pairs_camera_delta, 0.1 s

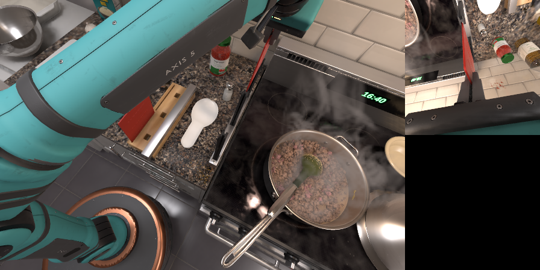R 153 -219 409, 17 -1 98, -89 -43 15, 3. Camera 1512, 5 -43 -90

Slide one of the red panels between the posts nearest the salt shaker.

position x=+0 y=+3 z=+7 rotation rx=+0.0 ry=-0.1 rz=+0.1 grip=-3
